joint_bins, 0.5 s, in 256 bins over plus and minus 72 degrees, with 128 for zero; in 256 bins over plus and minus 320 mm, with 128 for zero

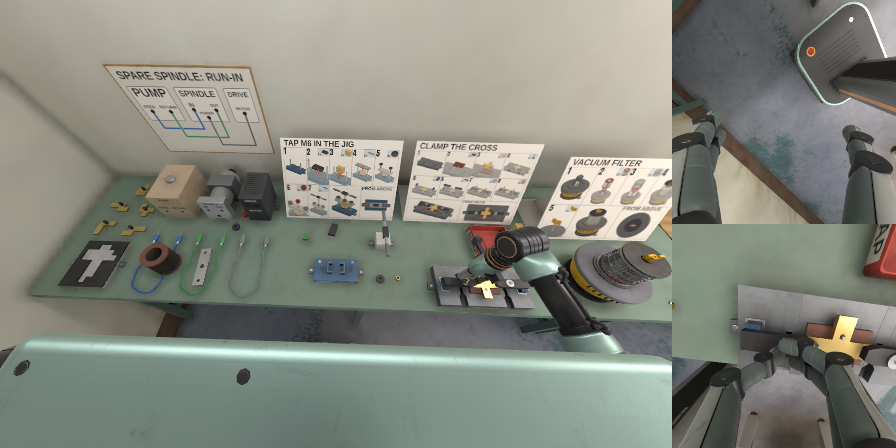R joints -13 43 113 42 -94 95, 358 -388 943, 0 1 -100, 18 -98 -1, 0, tips 0 -7 145, 12 3 143, -12 12 147. L joints -58 32 123 18 -62 69, 108 330 832, 0 0 -100, -64 -77 0, 126, tips 0 75 145, 12 -74 147, -12 -74 147. Torso joints 861. Base. Camera 119 2 1609, 54 2 -84, 3 -100 0

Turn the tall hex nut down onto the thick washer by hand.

128 128 128 128 128 128 16 128 123 129 128 130 128 128 134 130 128 128 128 128 128 128 255 128 128 128 128 128 128 128 128 128 128 128 128 128
